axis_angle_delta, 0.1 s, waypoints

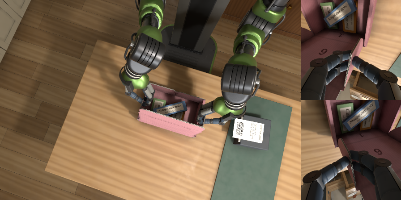R 566 -100 196, 36 34 -87, -10 94 33, 0, tips 0 -11 143, 12 3 144, -12 5 144. L 565 117 195, 36 -35 -87, 10 94 -33, 0, tips 0 9 143, 12 -4 145, -12 -7 144. Base. Camera 693 -31 933, -18 -6 -98, -31 95 0

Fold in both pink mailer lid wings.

right position: 0.2 1.0 0.1; rotation: 0.37 -0.35 -0.86 6.3; thumb: 0.0 1.7 -0.8; index: 0.0 -1.6 -0.9; middle: 0.0 -1.1 -0.6
left position: 0.3 -1.0 0.0; rotation: -0.30 -0.36 0.88 6.2; thumb: 0.0 -1.9 -1.0; index: 0.0 1.8 -1.0; middle: 0.0 1.1 -0.6
base: -0.1 -0.1 0.0
